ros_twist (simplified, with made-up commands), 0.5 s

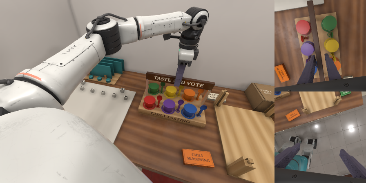R 300 -250 386, 0 0 -100, 0 -100 0, 128. L 594 222 181, 0 0 -100, 90 44 0, 30. Base. Head 43 42. Camera 132 56 528, 54 50 -67, 68 -74 0

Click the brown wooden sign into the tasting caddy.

right_twist: {linear: {x: 0.000, y: 0.000, z: 0.000}, angular: {x: 0.00, y: 0.00, z: 0.00}}
right_gripper: {position: 0.128}
left_twist: {linear: {x: -0.004, y: -0.001, z: 0.044}, angular: {x: 0.00, y: 0.00, z: 0.00}}
left_gripper: {position: 0.069}
cmd_vel: {linear: {x: 0.000, y: 0.000}, angular: {z: 0.000}}
head: {pan: 0.00, tilt: 0.00}
